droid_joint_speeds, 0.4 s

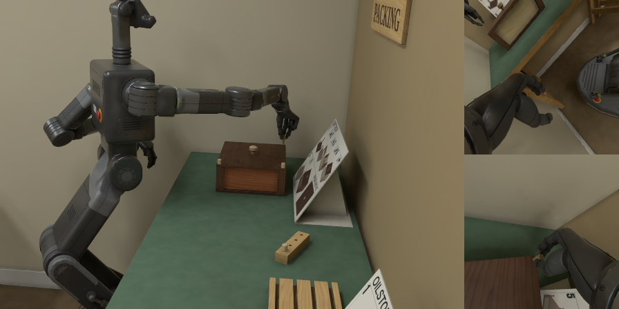R joints 86 1 -89 40 80 -52 13, 667 24 153, -4 0 -100, 88 47 -3, 7, tips 15 34 124, 23 55 125, 6 58 125, -10 43 56, -22 42 51. L joints -45 14 39 129 69 -79 -66, 145 338 -17, 0 0 -100, -71 71 0, 51, tips 15 -14 125, 24 -79 126, 6 -80 126, -10 -41 66, -22 -39 59. Torso joints 341. Base. Camera -396 -1779 766, 40 86 -32, 91 -41 3

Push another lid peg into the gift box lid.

[-0.04, -0.01, 0.00, -0.02, -0.02, 0.03, -0.01, 1.00, 0.000, 0.000, 0.000, 0.000, 0.000, 0.000, 0.000, 0.000, 0.000, 0.000, 0.000, 0.000, 0.000, 0.000, 0.000, 0.00, 0.00, 0.00, 0.00, 0.00, 0.00, 0.00, 0.47, 0.000, 0.000, 0.000, 0.000, 0.000, 0.000, 0.000, 0.000, 0.000, 0.000, 0.000, 0.000, 0.000, 0.000, 0.000, 0.000, 0.000, 0.000, 0.000]
